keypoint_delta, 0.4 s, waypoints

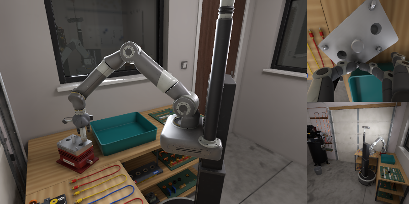R -431 601 944, -1 100 0, -37 0 93, 5, tips 0 -15 159, 30 101 174, 0 13 161, -30 102 173. Base. Camera 753, 0 35 94, 100 0 0

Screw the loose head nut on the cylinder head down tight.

R499500500484500506522501494t500524482i500498501m500464470r500496502 B500500500
